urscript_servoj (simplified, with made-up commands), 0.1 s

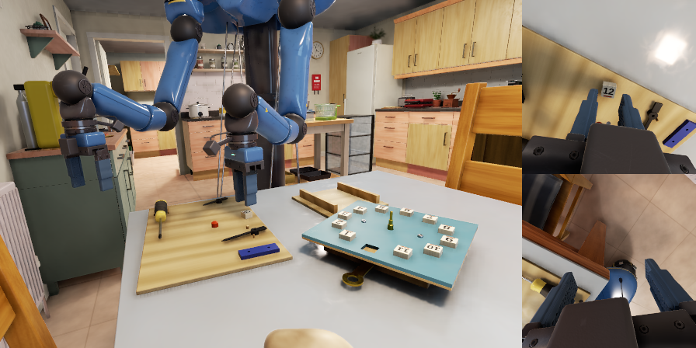R joints -8 28 83 0 -111 7, 590 -149 103, 0 0 -100, 0 -100 0, 94. L joints -2 5 108 0 -112 153, 456 202 57, 1 0 -100, 49 87 1, 31. Torso joints 655. Base. Camera 1005 506 267, -88 -42 -24, -42 91 -5
right: servoj([-0.1317, 0.4943, 1.4425, -0.0015, -1.9362, 0.1297])
right: rq_move(0)
left: servoj([-0.0380, 0.0844, 1.8857, -0.0040, -1.9626, 2.6643])
left: rq_move(172)
set_torso([0.655])
set_base([0.000, 0.000, 0.0000])

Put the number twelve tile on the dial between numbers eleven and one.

right: servoj([-0.1314, 0.4931, 1.4451, -0.0011, -1.9370, 0.1294])
left: servoj([-0.0378, 0.0913, 1.8678, -0.0010, -1.9716, 2.6598])
set_base([0.000, 0.000, 0.0001])
